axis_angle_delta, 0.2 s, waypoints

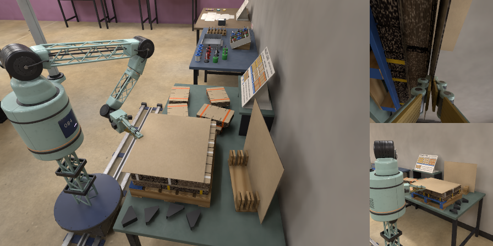R 499 59 202, 81 -58 -1, 1 0 100, 2. Base. Camera 942 -821 1055, -15 76 -63, 98 17 -3

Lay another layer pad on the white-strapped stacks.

position: -0.1 0.1 -0.9; rotation: -0.21 -0.97 0.11 0.3; gripper: 0.0
base: 0.0 0.0 0.0
